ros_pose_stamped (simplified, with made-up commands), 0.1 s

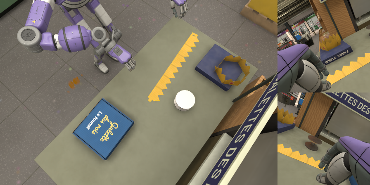R 573 -209 129, 35 12 -93, 94 -4 35, 12, tips 15 33 125, 21 60 125, 4 61 126, -13 61 122. L 575 205 128, 36 -12 -93, -93 -5 -36, 12, tips 15 -33 125, 21 -60 126, 4 -60 125, -12 -61 121. Base. Camera 905 -533 1018, -21 24 -95, 76 65 0
right_pose: {position: {x: 0.5732, y: -0.2092, z: 0.1285}, orientation: {x: 0.702, y: 0.687, z: 0.170, w: 0.083}}
right_gripper: {position: 0.0122}
right_thumb: {thumb_x: 0.0151, thumb_y: 0.0332, thumb_z: 0.1245}
right_index: {index_x: 0.0214, index_y: 0.0602, index_z: 0.1254}
right_middle: {middle_x: 0.0041, middle_y: 0.0606, middle_z: 0.1256}
right_ring: {ring_x: -0.0127, ring_y: 0.0608, ring_z: 0.1219}
left_pose: {position: {x: 0.5747, y: 0.2048, z: 0.1282}, orientation: {x: -0.703, y: 0.684, z: -0.174, w: 0.085}}
left_gripper: {position: 0.0120}
left_thumb: {thumb_x: 0.0151, thumb_y: -0.0333, thumb_z: 0.1245}
left_index: {index_x: 0.0210, index_y: -0.0602, index_z: 0.1256}
left_middle: {middle_x: 0.0041, middle_y: -0.0604, middle_z: 0.1252}
left_ring: {ring_x: -0.0124, ring_y: -0.0607, ring_z: 0.1213}
base: {forward: 0.0000, left: 0.0000, turn_left: 0.000}

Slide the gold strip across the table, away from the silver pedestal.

right_pose: {position: {x: 0.5772, y: -0.2091, z: 0.1270}, orientation: {x: 0.702, y: 0.687, z: 0.170, w: 0.083}}
right_gripper: {position: 0.0125}
right_thumb: {thumb_x: 0.0154, thumb_y: 0.0329, thumb_z: 0.1250}
right_index: {index_x: 0.0215, index_y: 0.0604, index_z: 0.1255}
right_middle: {middle_x: 0.0042, middle_y: 0.0608, middle_z: 0.1257}
right_ring: {ring_x: -0.0127, ring_y: 0.0607, ring_z: 0.1219}
left_pose: {position: {x: 0.5780, y: 0.2050, z: 0.1267}, orientation: {x: -0.703, y: 0.684, z: -0.174, w: 0.085}}
left_gripper: {position: 0.0122}
left_thumb: {thumb_x: 0.0154, thumb_y: -0.0336, thumb_z: 0.1248}
left_index: {index_x: 0.0209, index_y: -0.0602, index_z: 0.1260}
left_middle: {middle_x: 0.0042, middle_y: -0.0606, middle_z: 0.1253}
left_ring: {ring_x: -0.0124, ring_y: -0.0607, ring_z: 0.1214}
base: {forward: -0.0001, left: 0.0002, turn_left: 0.000}
